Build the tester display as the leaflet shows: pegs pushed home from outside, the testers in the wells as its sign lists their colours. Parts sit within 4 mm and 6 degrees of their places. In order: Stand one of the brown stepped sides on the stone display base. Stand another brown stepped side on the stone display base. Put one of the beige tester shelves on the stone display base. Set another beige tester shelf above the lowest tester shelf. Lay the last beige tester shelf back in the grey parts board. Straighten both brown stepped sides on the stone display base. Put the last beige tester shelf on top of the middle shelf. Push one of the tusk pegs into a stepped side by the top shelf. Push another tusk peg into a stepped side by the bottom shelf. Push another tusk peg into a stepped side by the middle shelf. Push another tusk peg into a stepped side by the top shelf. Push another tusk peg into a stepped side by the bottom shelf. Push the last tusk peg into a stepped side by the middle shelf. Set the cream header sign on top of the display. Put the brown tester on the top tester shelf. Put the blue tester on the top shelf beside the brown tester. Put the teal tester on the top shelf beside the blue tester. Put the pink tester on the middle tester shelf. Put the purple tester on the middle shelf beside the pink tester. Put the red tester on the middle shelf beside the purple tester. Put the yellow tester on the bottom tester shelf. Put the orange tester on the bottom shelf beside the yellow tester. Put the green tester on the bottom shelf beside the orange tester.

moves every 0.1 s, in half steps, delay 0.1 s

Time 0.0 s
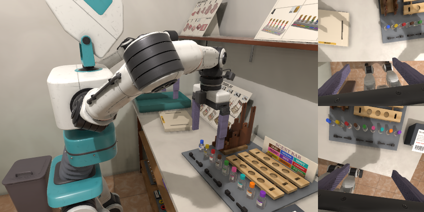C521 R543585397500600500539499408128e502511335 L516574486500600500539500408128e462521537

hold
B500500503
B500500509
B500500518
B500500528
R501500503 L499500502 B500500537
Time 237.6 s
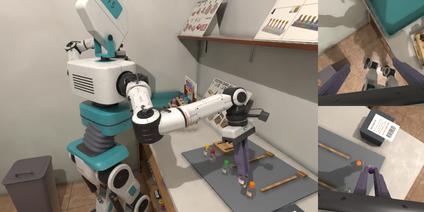C521 R575614392518596480423501436016e495563378 L429574592500600500599500486128e358528596

R469484620501494503500e538454505
R469482620e548456512
R469484620502496501500e560464519
R471484621502494501500e573466529
R471484621502494501500e583478536
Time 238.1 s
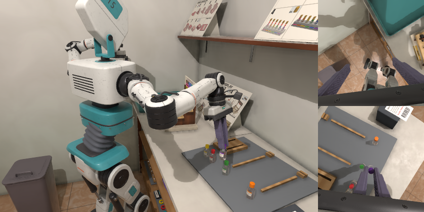C521 R567609424518596480426500433016e507552380 L430574592500600500599500485128e358528596

R469484620502496501500e594492549
R469484620502496501500e603508563
R470482618502496501500
R470482618502494501500
R469482615501494503500
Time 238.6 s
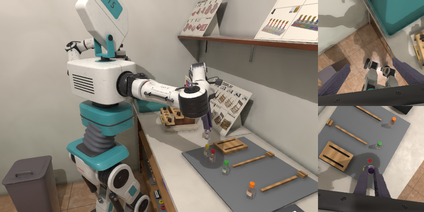C521 R559604456519596481429500430016e533551396 L430574592500600500599500485128e358528596

R471482616501496503500e587510620 Le500500500
R470482618502496501500e568492626
R471480616501494498500e553474624
R469482615e539468626
R468482617502494501500e523454622
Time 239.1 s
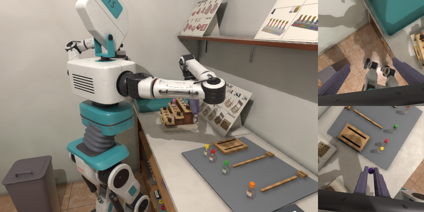C521 R550599488519596482432500426016e555550430 L430574592500600500599500485128e358528596

R470482618502494501500e507434613
R471480616503494499500e491420609
R469480615503494499500e477418606
R471482616e469436604
R471482616502494501500e465462606
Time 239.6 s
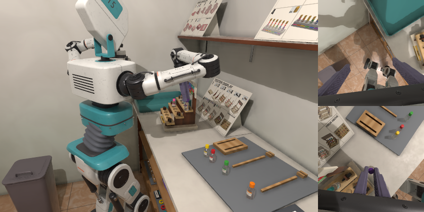C521 R542593520520596482436499424016e555532462 L430574592500600500599500485128e358528596

R470482618e455464603
R470484618504494502500e447470601
R471488616504494500500
R472512606503494499500
R476542590502494501500
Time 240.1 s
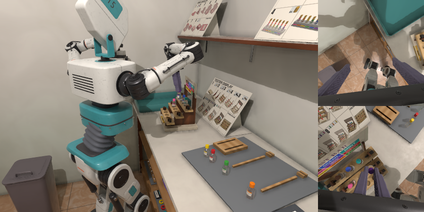C521 R535589549520596483438499421016e542524492 L429574592500600500599500485128e358528596

R488578555
R498600520
R502584501
R501552498
R498522499
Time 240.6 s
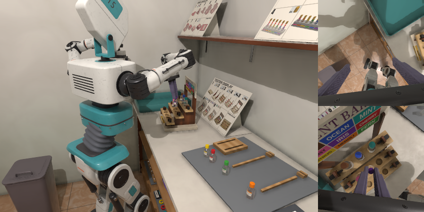C521 R531607564521596484440500420016e537534504 L430574592500600500599500485128e358528596

R500506500
hold
hold
hold
R500506500
R499510502
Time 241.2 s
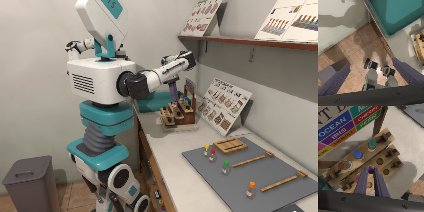C521 R531610564521597484440500420016e538535504 L430574592500600500599500485128e357528596

R499512502
R500510500
R500510500
R500512500
R500512500
